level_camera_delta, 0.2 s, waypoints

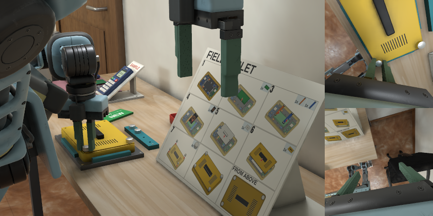R 51 182 696, 0 100 -1, 42 -1 -91, 110. L -200 472 1197, 0 100 0, 97 0 -23, 18. Base. Camera 1283, -1 31 95, 100 3 0

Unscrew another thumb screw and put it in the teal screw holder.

R500500500 L500501500500478500514
